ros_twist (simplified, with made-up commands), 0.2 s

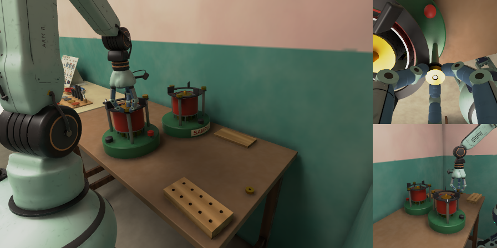R 311 84 220, 0 0 -100, -89 -47 0, 22, tips 0 -19 146, 17 9 146, -16 9 146. Base. Camera -246 -485 506, 79 44 -43, 48 -88 -2

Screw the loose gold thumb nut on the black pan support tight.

twist: {linear: {x: -0.004, y: -0.002, z: -0.002}, angular: {x: 0.00, y: 0.00, z: 1.44}}
gripper: {position: 0.023}
thumb: {thumb_x: 0.000, thumb_y: -0.041, thumb_z: 0.013}
index: {index_x: 0.051, index_y: 0.026, index_z: 0.019}
middle: {middle_x: -0.046, middle_y: 0.023, middle_z: 0.016}
cmd_vel: {linear: {x: 0.000, y: 0.000}, angular: {z: 0.00}}
